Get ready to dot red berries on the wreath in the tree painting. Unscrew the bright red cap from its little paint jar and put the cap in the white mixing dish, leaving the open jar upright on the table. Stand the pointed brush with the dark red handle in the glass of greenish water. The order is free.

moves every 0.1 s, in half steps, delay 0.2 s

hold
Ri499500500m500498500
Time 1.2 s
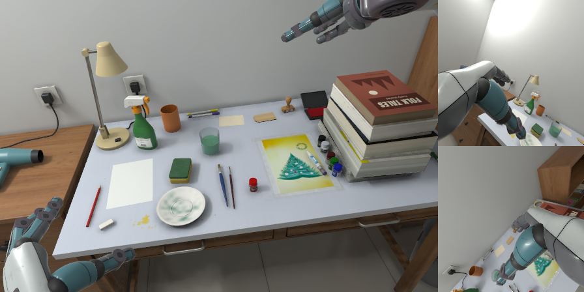C538 R548561423434558548569524568119t521486652i530630654m506630655e677536375 L441594319516543589583543464119t521513652i530370654m506370654e464680198

Ri497500500m500476498
Ri494500500m501446482
Ri493500499m502435454
Rm502455449
Rm502482466
hold
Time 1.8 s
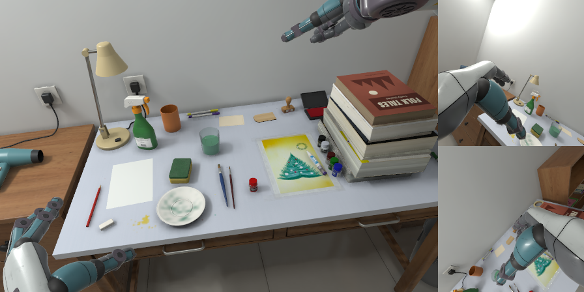C538 R548561423434558548569524568088t521486652i523627654m507564620e677536375 L441594319516543589583543464119t521513652i530370654m506370654e464680198

Rm500498492
Ri500499500m500499494
R496504499t500503501i500496501m500500496
R490512499t500507501i499494500
R489512498t500510501i499494499
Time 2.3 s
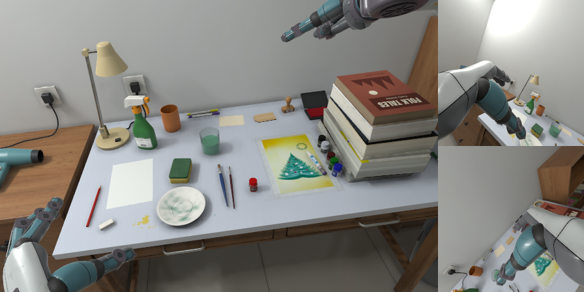C538 R548561423434558547569524568081t521486652i522622655m508554594e677536375 L441594319516543589583543464119t521513652i530370654m506370654e464680198

Rt500510500i500495498
Rt500510500
Rt500510500i500496499
Rt500510500i500493500
Rt500509499i500490496
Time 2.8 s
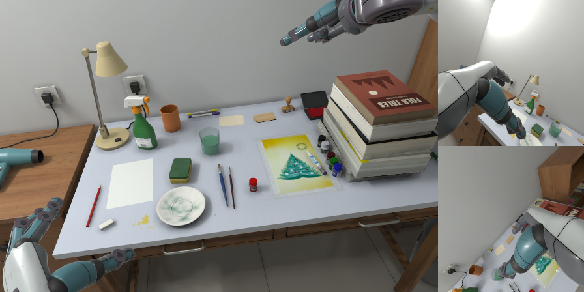C538 R547563423434558548569524568061t522502653i522612654m508554593e676535375 L441594319516543589583543464119t521513652i530370654m506370654e464680198

Rt501510493i501490490 Li499500500m500503500
Rt502511485i502491485 Li497500500m500524497
Rt502510483i503492486 Li494500500m501558479
Rt501506487i502492491 Li493500499m502566450
Rt500506494i501491496 Lm502543447
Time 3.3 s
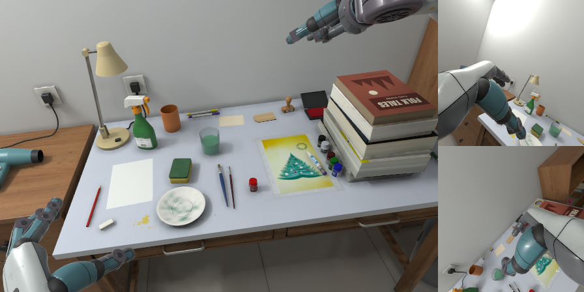C538 R547563423434558547569524568034t524520642i523595641m508554593e676535375 L441594319516543589583543464113t521514652i528371653m506388653e464680198

Rt500508498i501490499 Lm502515465
Rt500510500i501490500 Lm501503487
Ri501490500 Lm500501495
Rt500506500i500495500
Rt500507500i500497500 Lm500500499
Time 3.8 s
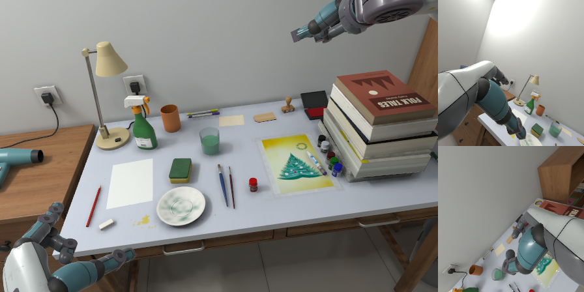C538 R547563423434558547569524568014t524532633i526580635m508554593e676535375 L441594319516543589583543464083t521514652i522374654m509445594e464680198

R500502500t500503500
R496508499497500503500t500500498i501493498m500500498
R489516498492502506500t500498499i500499500m500499500e496496502
R481524496488502510500t500502500m500500501e490492502
R476530494483504515500t500504501m500500501e489490503
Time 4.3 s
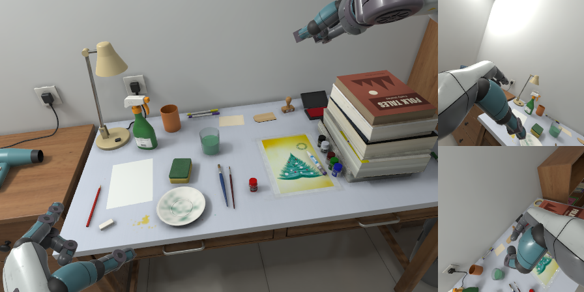C538 R546564422433557547569526568005t524538633i527572634m508554592e675535376 L441594319516543589583543464083t521514652i522374654m508446593e464680198

R471538492478506518500t501504498i501496498m500500499e485490505
R467548491471508522500t500501500i500501500m500501500e480490506
R463554487468512525500t500501501m500501500e479490508
R460560484464516527500m500500501e475488509
R457566481458520530500e472486509
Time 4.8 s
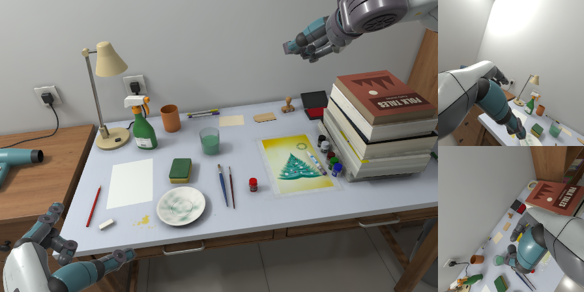C538 R538574420426554540567550555002t524541632i527573634m509555593e670532377 L441594319516543589583543464083t521514652i522374654m508446593e464680198

R455568477451524531500e468486511
R455572474449530531500e465488514
R455574472446536531500e461490515
R455576469440542531500e459492517
R454576467437548529500e455492518
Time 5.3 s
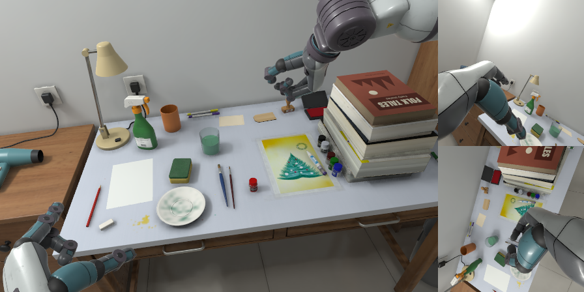C538 R526593414421549538556582511002t524542634i527575635m509554593e660527380 L441594319516543589583543464083t521514652i522374654m508446593e464680198

R455576466436554527500e454494520
R455574466434558526500e453498521
R455572469431562523500e451502523
R455570472431566520500e450506524
R455566472431570518500e450512524
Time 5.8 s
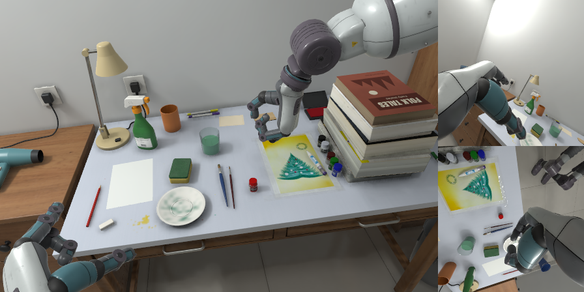C538 R514613405431554548520578441002t524542634i527575635m509554593e646524385 L441594319516543589583543464083t521514652i522374654m508446593e464680198

R455564474434570515500e450514524
R457562481435570513500e451518525
R457558487437570512500
R459556491438570510500
R462554497442568509500
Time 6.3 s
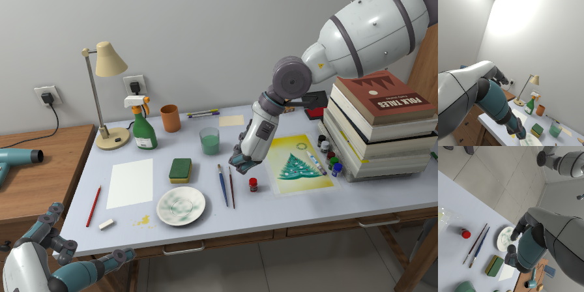C538 R503632398457577547458529414002t524542634i527575635m509554593e630525390 L441594319516543589583543464083t521514652i522374654m508446593e464680198

R465552502446566507500
R466550507452564507500
R469548509456558506500
R475544512462554505500
R481540515466550507500
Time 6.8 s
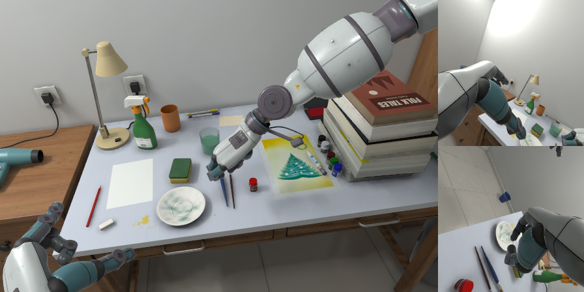C538 R494647397476594525412490453002t524542634i527575635m509554593e617529395 L441594319516543589583543464083t521514652i522374654m508446593e464680198

R483536515470544505500
R486532515476538505500
R489526512482530505500e480512506
R493520510486522503500e483506503
R495512509490516502500e489506503
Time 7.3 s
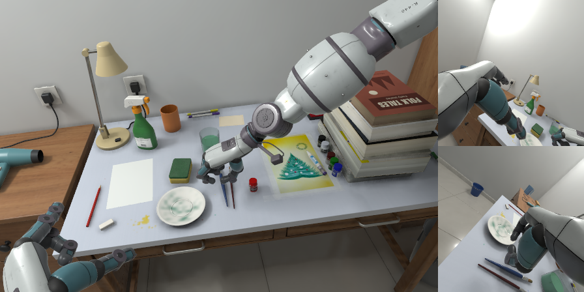C538 R489657400480598506402480497002t524542634i527575635m509554593e610534398 L441594319516543589583543464083t521514652i522374654m508446593e464680198

R499508504494510500500e494506503
R500504500
hold
hold
R520516502
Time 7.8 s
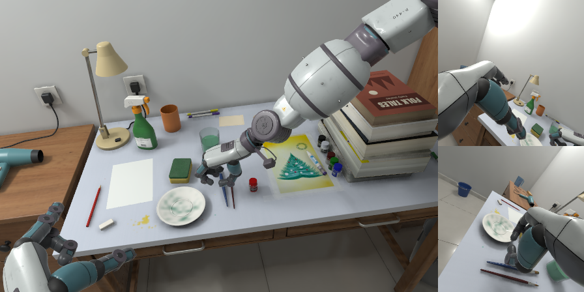C538 R488660402479598501403479509002t524542634i527575635m509554593e608535398 L441594319516543589583543464083t521514652i522374654m508446593e464680198

R540534504
R550544506
R547546506 L501500501
R537550505
R524554504
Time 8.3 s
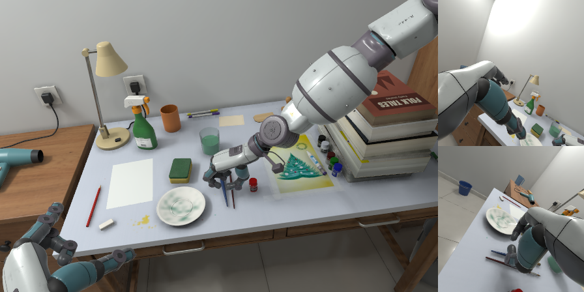C538 R496667402479598502403479509002t524542634i527575635m509554593e617543401 L441594319516543589583543464083t521514652i522374654m508446593e464680198

R511548502
R504538501
R501520499
hold
Rt500497501
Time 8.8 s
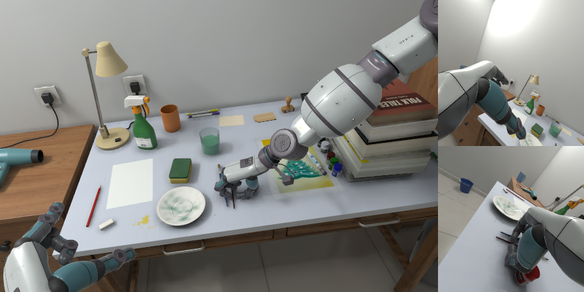C538 R501677403480598502402480509001t524544632i527575635m509554593e618550404 L442594319516543589583544464083t521514652i522374654m508446593e464680198

hold
Rt501496502
Rt501500502i500498501
Rt500503501i500496500
Rt500504501i500495500
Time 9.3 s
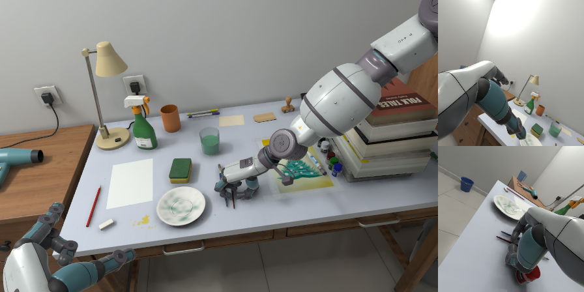C538 R501677403481598502402481509001t524544632i527575635m509554593e617549404 L441594318516543589583544464083t521514652i522374654m508446593e464680198

Ri501495500
Rt501503501i501495500
Rt501503501i501495500
hold
Rt501499500i500499499
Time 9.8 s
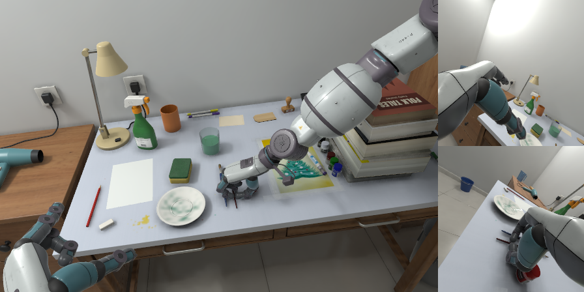C538 R501677403481598502402481509000t524547633i528568636m509554593e618549404 L441594318516543589583544464083t521514652i522374654m508446593e464680198

Rt501501499i500498498m500500498
Ri500497498m500499496
Rt501502500
R497510500m500500496
R497498500m500500496
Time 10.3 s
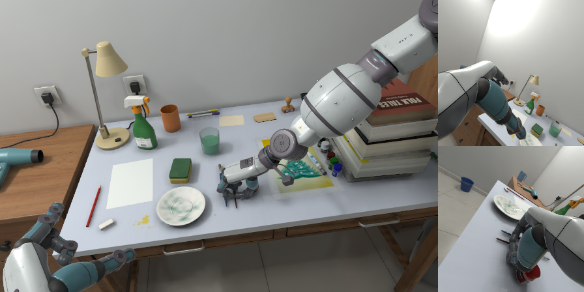C538 R501677403481598502402480509000t524547632i528566635m509554590e618550404 L441594318516543589583544464083t521514652i522374654m508446593e464680198

R499486501m500500496
R500478500m500500496
R501476499
R501480499t500503499m500500497
R500480500
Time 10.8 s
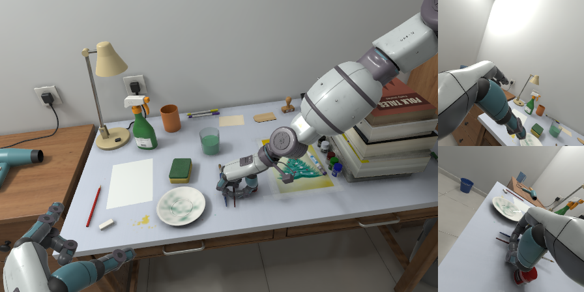C538 R501674403480598501403479509000t524547633i528566635m509554584e620548403 L441594319516543589583543464083t521514652i522374654m508446593e464680198

R499478501m500501498
R497468500
R500458500
R501448499
R500444497
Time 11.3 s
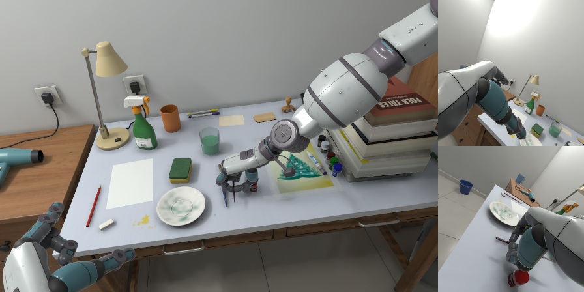C538 R500667403479598502403479509000t524548633i528566636m509555581e621541401 L441594319516543589583543464083t521514652i522374654m508446593e464680198

R500450500
R500470500
hold
hold
hold
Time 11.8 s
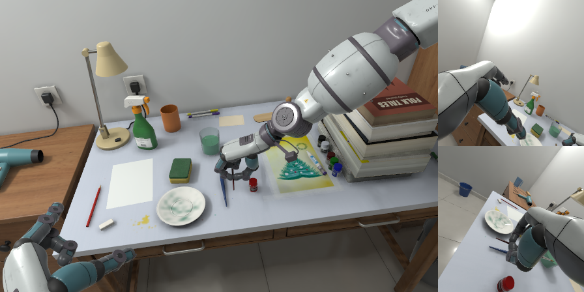C538 R501655402479598502403479509000t524548633i528566636m509555581e623533396 L441594319516543589583543464083t521514652i522374654m508446593e464680198

hold
hold
R500500503
R497500509497504500500
R493498519490508499500
R487494529483514501500
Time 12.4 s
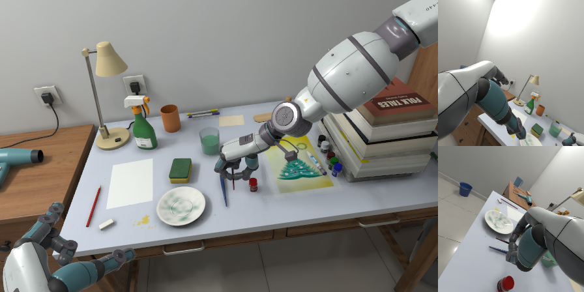C538 R500656403479598501403479509000t524548633i528566636m509555581e623534396 L441594319516543589583543464083t521514652i522374654m508446593e464680198

R481490537476520502500
R477484545468524505500
R472476550462526508500
R468468555458528510500
R461458556452528513500e493526513
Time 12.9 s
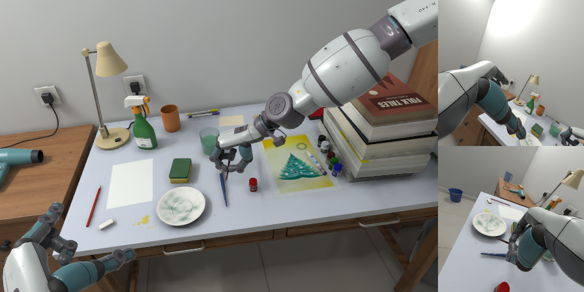C538 R496653412476596483406482530000t524548633i528566636m509555581e622538399 L441594319516543589583543464083t521514652i522374654m508446593e464680198

R456448558451526517500e489524512
R455440559451524520500e489524512
R455430559454524523500e488520510
R457426561457522522500e482514508
R458422559461520521500e479508505
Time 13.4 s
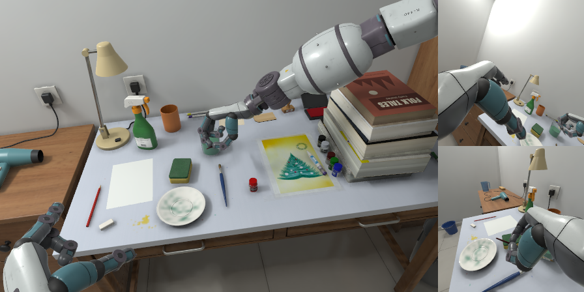C538 R483638426456576452419491558000t524548633i528566636m509555581e618543402 L441594319516543589583543464083t521514652i522374654m508446593e464680198

R465422558467518521500e479502502
R469424553472516521500e479496499
R477432547476514516500e480494498
R484446537483510512500e486494498
R489464526490506507500e493498499
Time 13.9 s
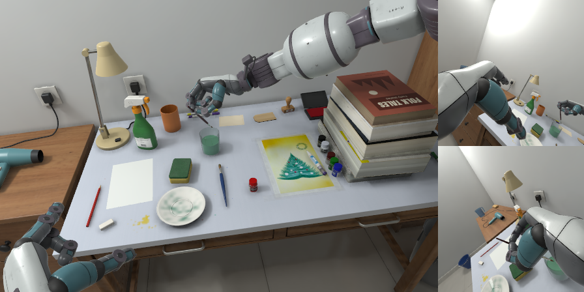C538 R472616442436548440431498573000t524548633i528566636m509555581e611542401 L441594319516543589583543464083t521514652i522374654m508446593e464680198

R495484511496504504500e497500500
R499496504e500500500
Re503500500
hold
hold
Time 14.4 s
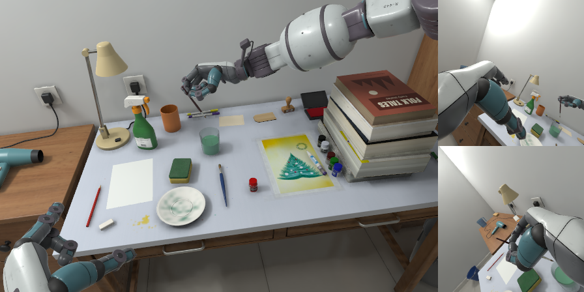C538 R470609446431541440434500575000t524548633i528566636m509555581e610542401 L441594319516543589583543464083t521514652i522374654m508446593e464680198

R503516503
R503540506
R504556507501500499500
R504560507
R504558507
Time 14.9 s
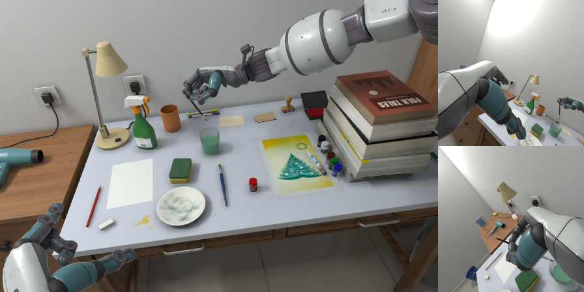C538 R471616447431542440434500575000t524548633i528566636m509555581e610546403 L441594319516543589583543464083t521514652i522374654m508446593e464680198

R504560507501500499500
R503560508
R503560508501500499500
R506560508
R504558507501502499500
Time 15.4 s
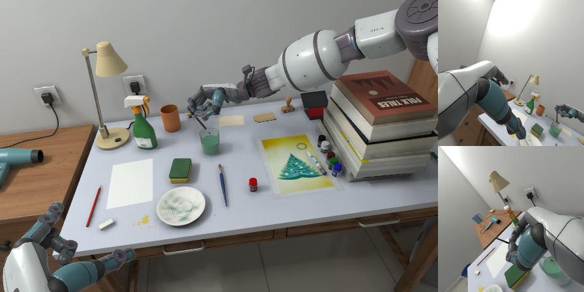C538 R472632449432543441434500575000t524548633i528566636m509555581e607556406 L441594319516543589583543464083t521514652i522374654m508446593e464680198

R504552507
R504542504501500499500
R501526501
hold
R500502500
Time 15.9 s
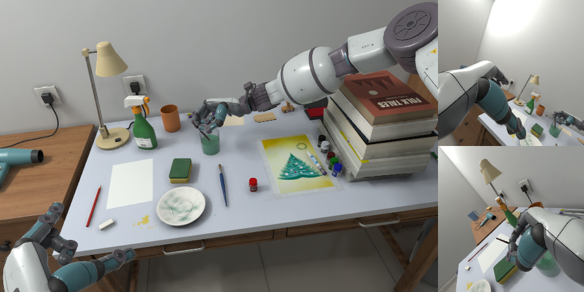C538 R473645451432544441434500575000t524548633i528566636m509555581e606563408 L441594319516543589583543464083t521514652i522374654m508446593e464680198

hold
Rt500502499
Rt500501499i501499499
Rt500499500i500501500
hold
Rt500499500
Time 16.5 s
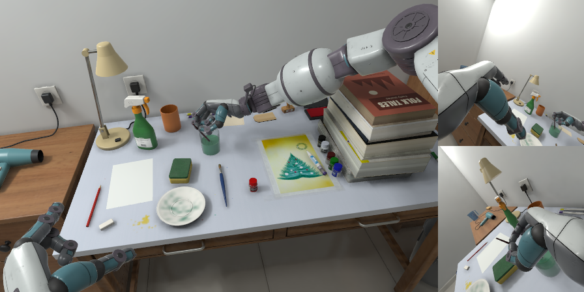C538 R473645451432544441434500575000t524548632i528567635m509555581e606563408 L441594319516543589583543464083t521514652i522374654m508446593e464680198

Rt500498500i499502500m500500501
Rt500494501i499507500m500499506
Rt500491501i499510500m500500507
Rt500489501i499511500m500500507
Rt500489501i499510500m500500506
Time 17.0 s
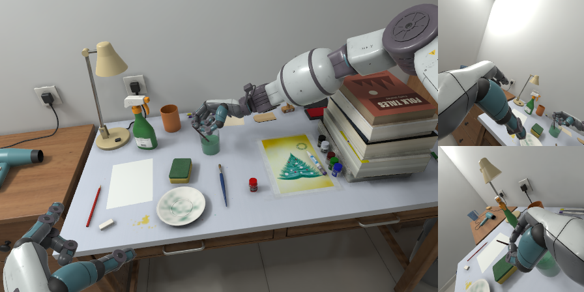C538 R473645451432544441434500575000t524543633i527572635m509554585e606563408 L441594319516543589583543464083t521514652i522374654m508446593e464680198

Rt500493500i499507500
Rt500497500
hold
R509492508
R523480519
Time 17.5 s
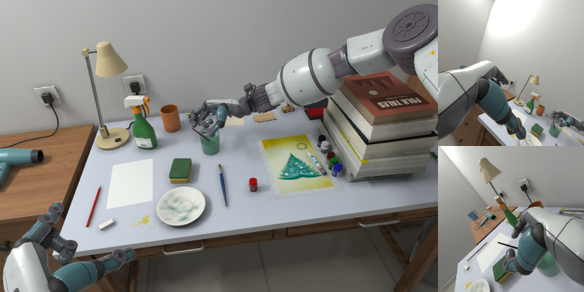C538 R473645451432544441434500575017t524531634i525584636m509554592e606563408 L441594319516543589583543464083t521514652i522374654m508446593e464680198

R536464531
R544450538
R546442538
R542438537
R538442533
